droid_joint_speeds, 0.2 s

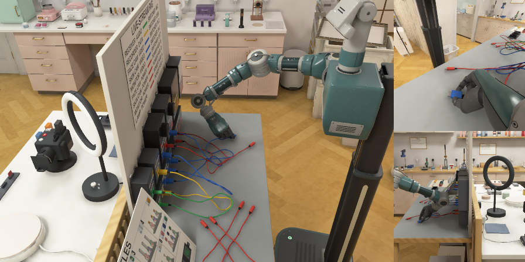R joints 81 21 -115 56 -46 96 91, 472 -118 16, -43 -33 -84, -61 79 0, 6, tips 17 33 124, 17 62 125, 7 45 62, -10 43 56, -22 41 51. Torso joints 737. Base. Camera 226 1166 972, 25 -77 -58, -96 -28 -3

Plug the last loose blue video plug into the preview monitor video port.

[0.00, 0.00, 0.00, 0.00, 0.00, 0.00, 0.00, 1.00, -0.005, -0.054, 0.023, -0.009, 0.051, 0.025, 0.000, 0.000, 0.000, 0.000, 0.000, 0.000, 0.000, 0.000, 0.000, 0.000, 0.000, 0.000, 0.00]
